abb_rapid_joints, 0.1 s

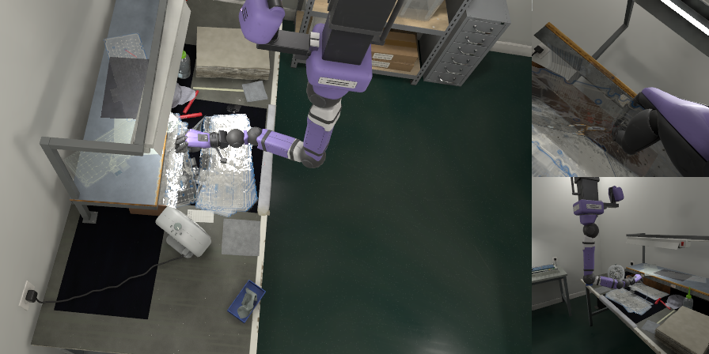R joints 25 -13 93 -35 3 -6, 473 -10 120, 73 13 -68, 66 14 74, 0, tips 15 40 120, 22 52 120, 4 52 123, -12 56 118, -28 50 106. Torso joints 345. Camera 263 925 1783, -8 -46 -88, -99 -7 13
MoveAbsJ [24.7,-12.9,93.1,-35.1,2.5,-6.4], vmax, fine, tool0;
g_MoveTo 0.0;
Set_thumb [15.5,40.3,120.0];
Set_index [22.1,51.9,120.1];
Set_middle [4.3,51.5,122.5];
Set_ring [-12.0,56.3,118.3];
Set_little [-28.1,50.1,106.2];
Set_torso [344.7];

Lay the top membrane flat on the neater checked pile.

MoveAbsJ [28.4,-10.5,85.8,-42.5,11.7,-14.6], vmax, fine, tool0;
Set_thumb [16.4,50.3,116.1];
Set_index [20.7,43.0,116.3];
Set_middle [4.5,48.1,121.0];
Set_ring [-12.0,55.8,118.3];
Set_little [-28.0,50.0,106.4];
